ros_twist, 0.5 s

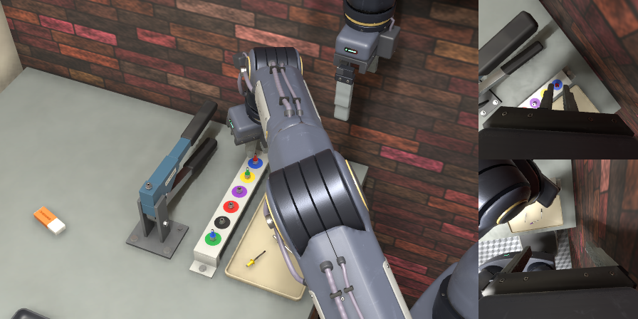R 349 -278 1032, 0 0 -100, 0 -100 0, 110. L 500 -251 856, 19 -17 -97, -65 -76 0, 18. Camera 151 464 1688, 32 -60 -74, -89 -46 -2

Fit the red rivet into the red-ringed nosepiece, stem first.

right_twist: {linear: {x: 0.000, y: 0.000, z: 0.000}, angular: {x: 0.00, y: 0.00, z: 0.00}}
right_gripper: {position: 0.110}
left_twist: {linear: {x: 0.006, y: 0.001, z: -0.028}, angular: {x: 0.00, y: 0.00, z: 0.00}}
left_gripper: {position: 0.018}
